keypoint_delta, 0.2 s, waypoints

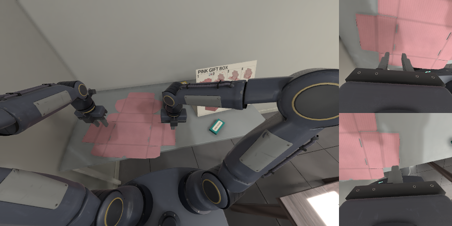R 18 498 299, 0 100 0, 100 0 3, 0. L -349 494 313, 0 100 0, 100 0 0, 35. Base. Camera 623, 0 79 62, 100 0 0

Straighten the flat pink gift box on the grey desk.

R411505486501500501501500499 L452508484463501501532500503 B500500500
